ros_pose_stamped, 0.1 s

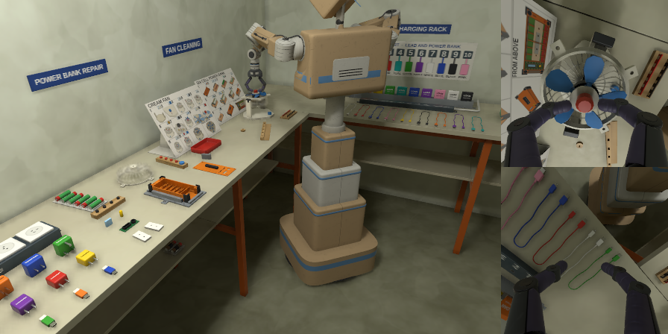R 310 -280 1047, 0 0 -100, 1 100 0, 52, tips 0 -35 146, 0 34 147. L 513 286 1004, 0 -1 -100, -44 -90 0, 36, tips 0 27 130, 0 -26 131. Base. Camera -1593 913 1587, 86 -23 -46, -28 -96 -4
right_pose: {position: {x: 0.3102, y: -0.2797, z: 1.0471}, orientation: {x: -0.005, y: -1.000, z: 0.001, w: 0.001}}
right_gripper: {position: 0.0522}
right_thumb: {thumb_x: 0.0000, thumb_y: -0.0347, thumb_z: 0.1463}
right_index: {index_x: 0.0000, index_y: 0.0341, index_z: 0.1468}
left_pose: {position: {x: 0.5126, y: 0.2858, z: 1.0043}, orientation: {x: 0.974, y: -0.227, z: 0.003, w: 0.002}}
left_gripper: {position: 0.0356}
left_thumb: {thumb_x: 0.0000, thumb_y: 0.0266, thumb_z: 0.1300}
left_index: {index_x: 0.0000, index_y: -0.0256, index_z: 0.1306}
base: {forward: 0.0000, left: 0.0000, turn_left: 0.000}

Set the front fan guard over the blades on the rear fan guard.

right_pose: {position: {x: 0.3100, y: -0.2798, z: 1.0472}, orientation: {x: -0.005, y: -1.000, z: 0.001, w: 0.001}}
right_thumb: {thumb_x: 0.0000, thumb_y: -0.0345, thumb_z: 0.1463}
right_index: {index_x: 0.0000, index_y: 0.0343, index_z: 0.1470}
left_pose: {position: {x: 0.5124, y: 0.2874, z: 1.0099}, orientation: {x: 0.975, y: -0.223, z: 0.002, w: 0.002}}
left_gripper: {position: 0.0386}
left_thumb: {thumb_x: 0.0000, thumb_y: 0.0296, thumb_z: 0.1300}
left_index: {index_x: 0.0000, index_y: -0.0286, index_z: 0.1306}
base: {forward: 0.0000, left: 0.0001, turn_left: 0.000}
